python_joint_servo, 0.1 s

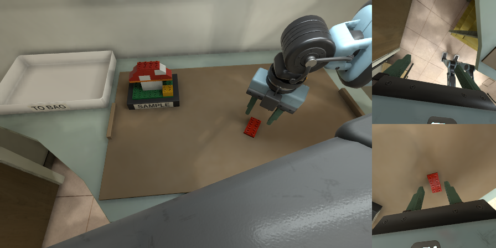R joints 126 72 -102 133 -94 83 -66, 381 -305 64, 2 0 -100, -80 -60 -1, 50. L joints 28 99 8 137 101 -87 47, 332 374 136, 0 0 -100, 0 -100 0, 110. Torso joints 368. Base. Head -20 58. Camera 193 -23 454, 50 -18 -85, -34 -94 0
right.servo_j([2.202, 1.251, -1.788, 2.318, -1.636, 1.455, -1.148])
right.gripper.move(0.050)
left.servo_j([0.481, 1.729, 0.142, 2.387, 1.754, -1.525, 0.828])
left.gripper.move(0.110)
torso.move(0.368)
base.move(0.000, 0.000, 0.000)
head.move(-0.349, 1.013)

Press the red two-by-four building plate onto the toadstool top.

right.servo_j([2.163, 1.233, -1.803, 2.327, -1.673, 1.426, -1.152])
left.servo_j([0.482, 1.729, 0.142, 2.388, 1.754, -1.526, 0.828])
